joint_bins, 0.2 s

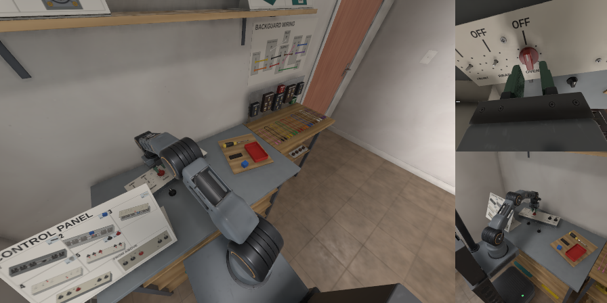R joints -14 57 60 0 63 -2, 640 149 116, 0 0 -100, 27 -96 0, 30. Torso joints 580. Base. Camera 9 123 750, 59 -39 -71, -54 -84 0

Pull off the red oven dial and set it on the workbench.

128 132 124 128 128 128 81 128 128 128 128
